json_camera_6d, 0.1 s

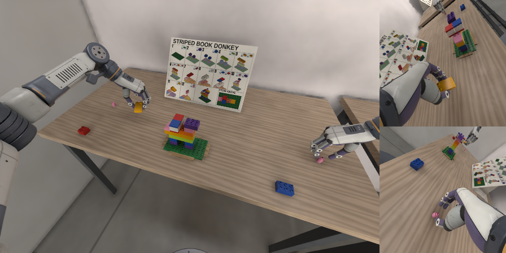R 479 100 537, 0 70 71, -95 -22 21, 32, tips 15 23 125, 23 70 125, 6 70 125, -10 40 66, -22 39 59. L -216 -89 641, -1 70 72, -100 2 -3, 26, tips 15 -26 124, 23 -67 125, 7 -67 125, -10 -40 61, -21 -39 55. Base. Head -2 46. Camera 1246, 0 -70 -71
{"right": {"position": [0.479, 0.100, 0.537], "rotation": [-0.306, 0.679, -0.667, -0.952, -0.221, 0.213], "gripper": 0.032, "thumb": [0.015, 0.023, 0.125], "index": [0.023, 0.070, 0.125], "middle": [0.006, 0.070, 0.125], "ring": [-0.010, 0.040, 0.066], "little": [-0.022, 0.039, 0.059]}, "left": {"position": [-0.216, -0.089, 0.641], "rotation": [0.035, 0.715, -0.698, -0.999, 0.019, -0.031], "gripper": 0.026, "thumb": [0.015, -0.026, 0.124], "index": [0.023, -0.067, 0.125], "middle": [0.007, -0.067, 0.125], "ring": [-0.010, -0.040, 0.061], "little": [-0.021, -0.039, 0.055]}, "base": [0.000, 0.000, 0.000], "head": [-0.034, 0.796]}

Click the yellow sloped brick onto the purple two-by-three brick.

{"right": {"position": [0.479, 0.100, 0.537], "rotation": [-0.306, 0.679, -0.667, -0.952, -0.220, 0.213], "gripper": 0.032, "thumb": [0.015, 0.023, 0.125], "index": [0.023, 0.070, 0.125], "middle": [0.006, 0.070, 0.125], "ring": [-0.010, 0.040, 0.065], "little": [-0.021, 0.039, 0.059]}, "left": {"position": [-0.175, -0.097, 0.595], "rotation": [0.259, 0.691, -0.675, -0.966, 0.185, -0.181], "gripper": 0.011, "thumb": [0.018, -0.055, 0.113], "index": [0.021, -0.051, 0.120], "middle": [0.006, -0.053, 0.119], "ring": [-0.010, -0.040, 0.059], "little": [-0.021, -0.039, 0.054]}, "base": [0.000, 0.000, 0.000], "head": [-0.035, 0.796]}
